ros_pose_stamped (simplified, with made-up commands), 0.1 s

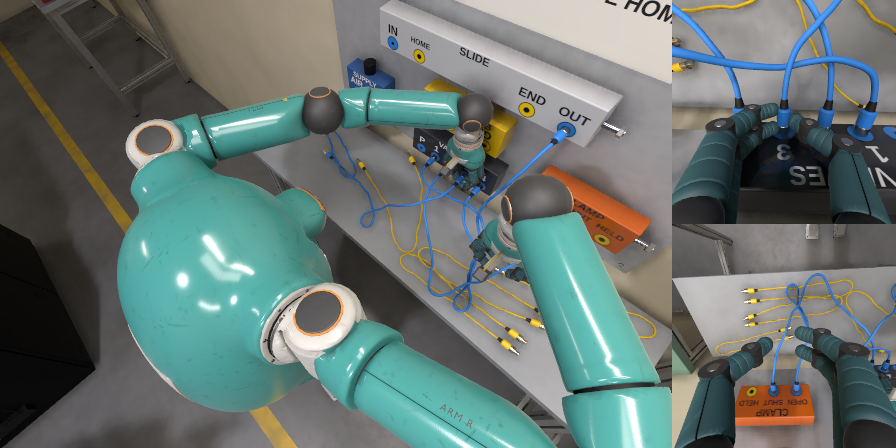R 335 -332 1054, 12 -1 -99, 0 100 -1, 24, tips 0 -21 145, 12 20 146, -12 20 146. L 541 -119 911, 10 0 -100, 3 100 0, 8, tips 0 13 144, 12 -13 146, -12 -12 146. Base. Camera 11 -368 1675, 26 44 -86, 72 -68 -13
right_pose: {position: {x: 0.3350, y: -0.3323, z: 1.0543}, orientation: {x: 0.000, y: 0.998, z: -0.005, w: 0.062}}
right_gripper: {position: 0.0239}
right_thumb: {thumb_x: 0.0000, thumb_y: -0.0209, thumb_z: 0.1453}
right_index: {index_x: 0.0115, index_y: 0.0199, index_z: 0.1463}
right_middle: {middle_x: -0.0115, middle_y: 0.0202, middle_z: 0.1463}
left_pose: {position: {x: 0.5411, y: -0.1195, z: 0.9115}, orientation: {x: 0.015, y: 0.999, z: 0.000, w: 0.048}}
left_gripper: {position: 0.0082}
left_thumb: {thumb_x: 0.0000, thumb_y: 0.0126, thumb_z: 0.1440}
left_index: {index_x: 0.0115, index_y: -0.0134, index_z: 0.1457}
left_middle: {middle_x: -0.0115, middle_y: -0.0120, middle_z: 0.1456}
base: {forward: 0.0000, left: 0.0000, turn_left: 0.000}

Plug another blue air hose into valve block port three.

right_pose: {position: {x: 0.3376, y: -0.3327, z: 1.0534}, orientation: {x: 0.000, y: 0.998, z: -0.005, w: 0.061}}
right_gripper: {position: 0.0240}
right_thumb: {thumb_x: 0.0000, thumb_y: -0.0212, thumb_z: 0.1454}
right_index: {index_x: 0.0115, index_y: 0.0198, index_z: 0.1462}
right_middle: {middle_x: -0.0115, middle_y: 0.0203, middle_z: 0.1463}
left_pose: {position: {x: 0.5541, y: -0.1164, z: 0.9102}, orientation: {x: 0.012, y: 0.999, z: 0.000, w: 0.052}}
left_gripper: {position: 0.0000}
left_thumb: {thumb_x: 0.0000, thumb_y: -0.0183, thumb_z: 0.1240}
left_index: {index_x: 0.0115, index_y: 0.0109, index_z: 0.1334}
left_middle: {middle_x: -0.0115, middle_y: 0.0141, middle_z: 0.1325}
base: {forward: 0.0002, left: 0.0000, turn_left: 0.000}
